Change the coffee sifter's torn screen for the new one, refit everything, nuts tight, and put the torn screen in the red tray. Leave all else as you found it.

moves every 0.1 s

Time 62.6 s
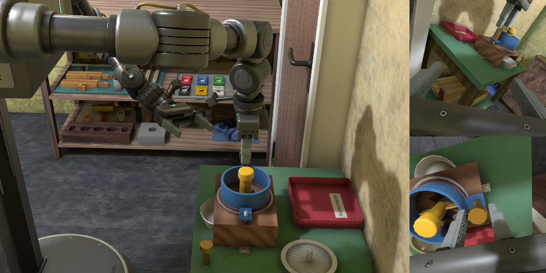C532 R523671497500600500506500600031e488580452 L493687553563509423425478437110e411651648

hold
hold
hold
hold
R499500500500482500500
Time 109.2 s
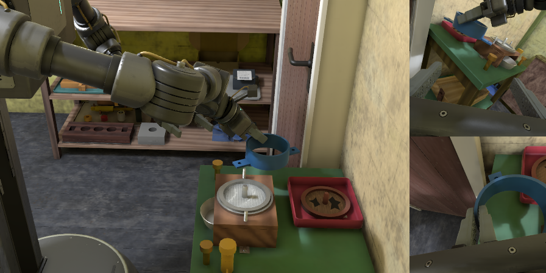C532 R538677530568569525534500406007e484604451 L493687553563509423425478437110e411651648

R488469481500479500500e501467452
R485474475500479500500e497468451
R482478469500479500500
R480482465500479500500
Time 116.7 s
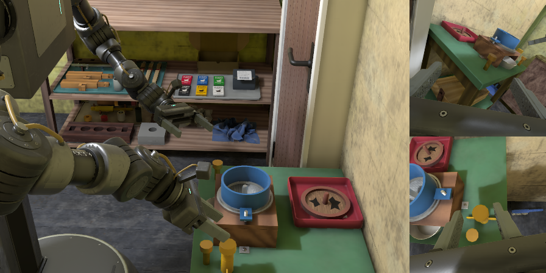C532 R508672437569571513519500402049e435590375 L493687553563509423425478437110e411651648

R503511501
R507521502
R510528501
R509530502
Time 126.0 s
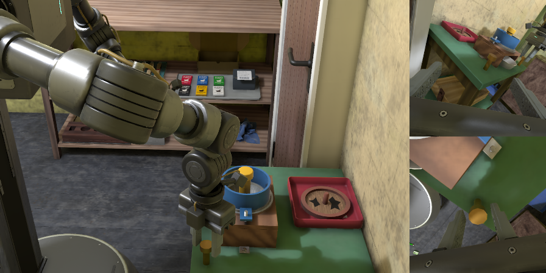C532 R499692442500600500577500436040e470585404 L493687553563509423425478437110e411651648

hold
R500500500500500500460
hold
hold
hold
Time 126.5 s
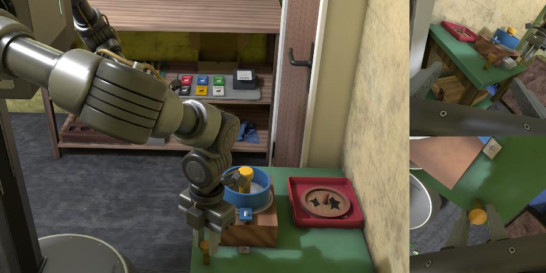C532 R499692442500600500577500436027e470585404 L493687553563509423425478437110e411651648

hold
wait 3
R500495500
R500489500500499500500
R501481501500494500500
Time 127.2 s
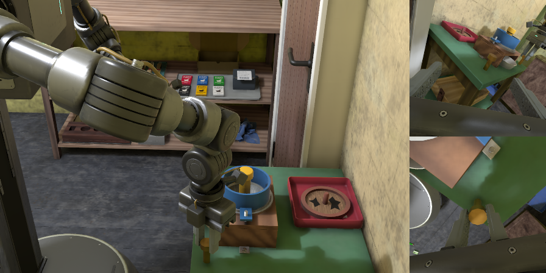C532 R500690442500600500577500436026e470584404 L493687553563509423425478437110e411651648

R503477503500489500500
R509473506500484500500
R514472510500481500500e508476511
R519472513500479500500
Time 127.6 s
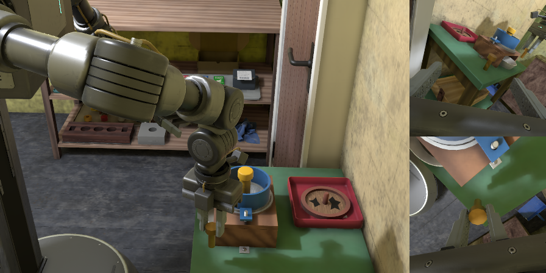C532 R503680445500600500589500454026e471577405 L493687553563509423425478437110e411651648

R521473515500479500500
R522474516500479500500
R523473516500479500500
R523473516500479500500
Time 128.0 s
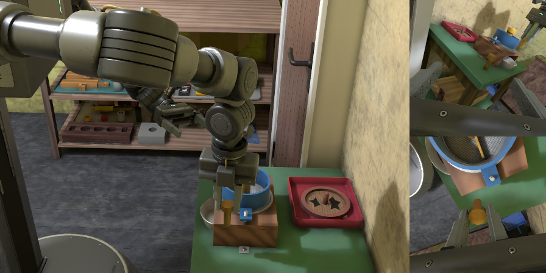C532 R511670450500600500598500480026e475569412 L493687553563509423425478437110e411651648

R522474515500479500500
R521477516500479500500
R520480514500479500500
R515491510500482500500
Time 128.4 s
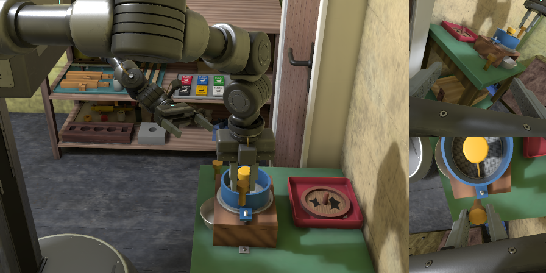C532 R519662456500600500600500507026e478563420 L493687553563509423425478437110e411651648

R510501506500484500500
R504510503500489500500
R501511501500494500500
R500510500500498500500
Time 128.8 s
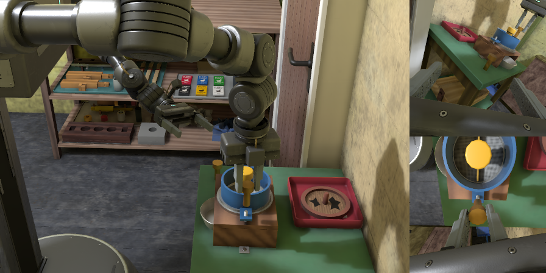C532 R521664457500600500598500520026e480564423 L493687553563509423425478437110e411651648

R500509500
R500507500
R499506500
hold
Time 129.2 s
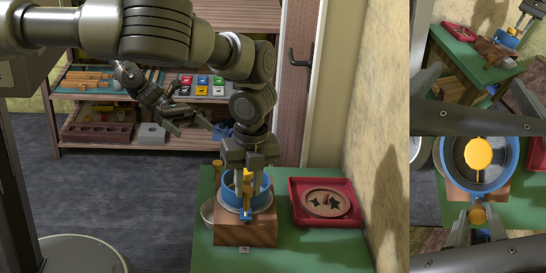C532 R521668457500600500598500520026e480566423 L493687553563509423425478437110e411651648

hold
R500499500
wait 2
R500501500
R501503500
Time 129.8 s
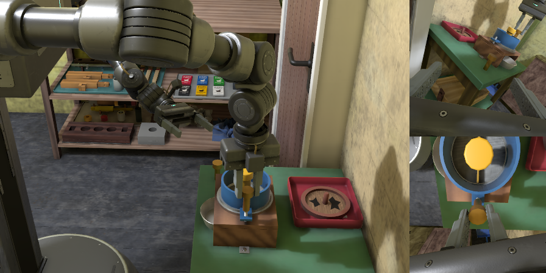C532 R521668457500600500598500520026e480566423 L493687553563509423425478437110e411651648

R501506500
R500507500
R499506500
R500505500
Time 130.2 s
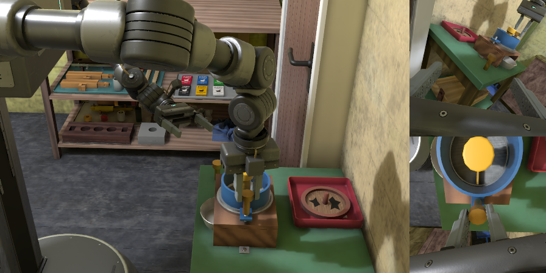C532 R521671457500600500598500520026e481568424 L493687553563509423425478437110e411651648

hold
R501501500
hold
hold
R500501500500518500500
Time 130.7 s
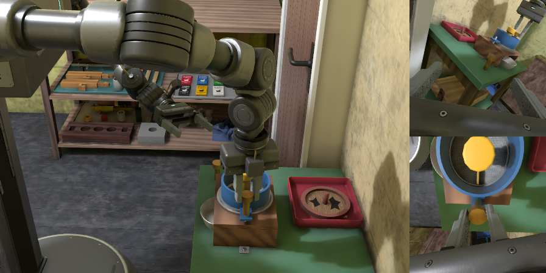C532 R521671457500600500598500520026e481568424 L493687553563509423425478437110e411651648

R500501500500537499500
R500501500500555499500
R500501500500561500500
R500501500500564500500
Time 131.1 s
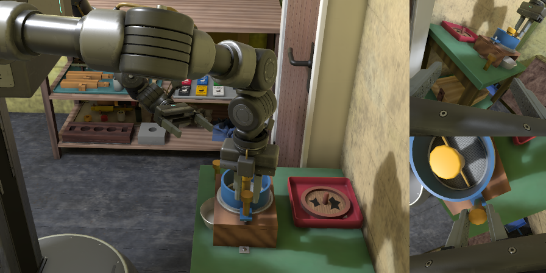C532 R521671457500600500593500463026e480572422 L493687553563509423425478437110e411651648

R500501500500565499500e498512495 Le500501500
R500501500500565499500
R500501500500566500500
R500501500500566500500e499511497 Le500501500
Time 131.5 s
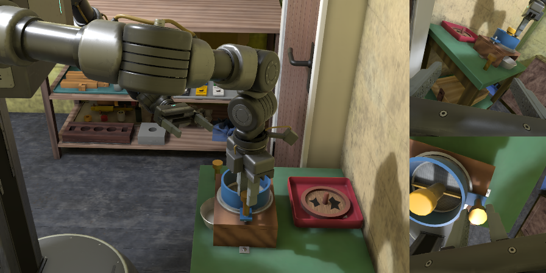C532 R521671457500600500535500406026e480577420 L493687553563509423425478437110e411651648

R500501500499565500500e500504500 Le500501500
R500501500499565500500e501502501
R500501500499565500500e501500501 Le500500501
R500501500499565500500e500501501 Le500500499
